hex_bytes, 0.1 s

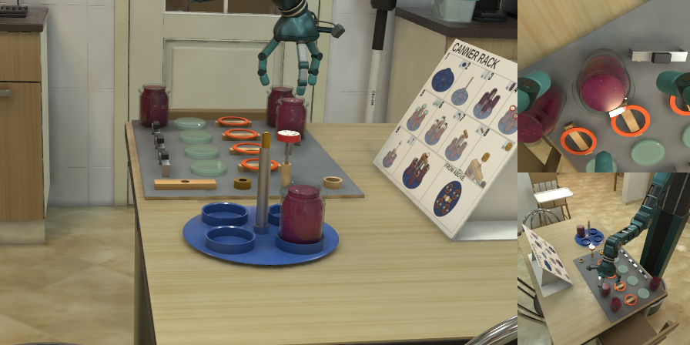R 94 372 1842, 0 100 1, -72 0 -69, 104, tips 0 -61 152, 52 30 152, -52 30 152. Base. Camera 509, 2 30 95, 100 -5 0

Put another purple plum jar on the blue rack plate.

8127F18C180080080053980083F7FF7D07E980082E7EA800800800800
